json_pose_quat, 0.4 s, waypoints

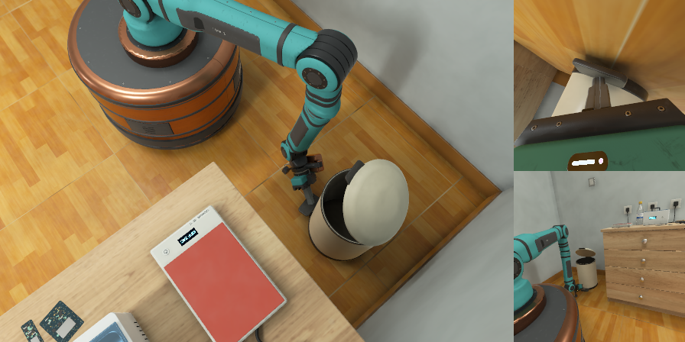R 759 122 42, 78 -23 -58, -16 82 -55, 0. Camera 973 -307 1491, -29 22 -93, 63 78 -1
{"arm": {"position": [0.759, 0.122, 0.042], "rotation": [0.398, -0.197, 0.867, -0.225], "gripper": 0.000}}

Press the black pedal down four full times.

{"arm": {"position": [0.758, 0.121, 0.025], "rotation": [0.392, -0.199, 0.869, -0.226]}}
